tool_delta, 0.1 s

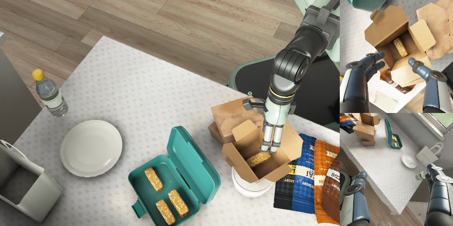R -141 810 931, -1 57 -82, -86 -42 -27, 126, tips 0 -75 146, 12 74 147, -12 74 147. L 189 943 466, -10 96 -25, 11 26 96, 50, tips 0 35 146, 12 -33 147, -12 -33 147. Camera 1134, -6 86 50, 100 7 0

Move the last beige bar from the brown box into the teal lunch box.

R500500500 L502500528492492500501t500500500i500500500m500500500
